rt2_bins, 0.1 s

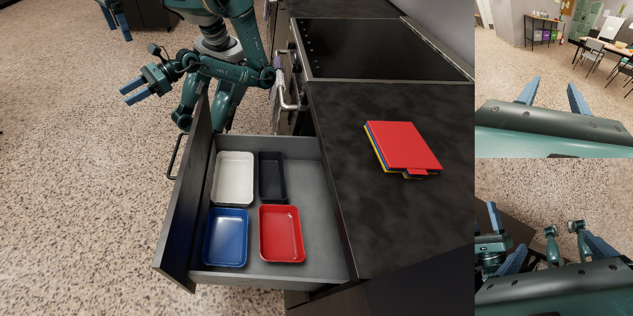R 348 51 524, 0 0 -100, 0 -100 0, 110. L 445 229 424, 97 -14 -22, -15 -99 -3, 54. Camera 553 837 787, -41 -47 -78, -75 66 -1

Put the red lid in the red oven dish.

0 128 128 128 128 128 128 0 129 146 126 130 138 137 130
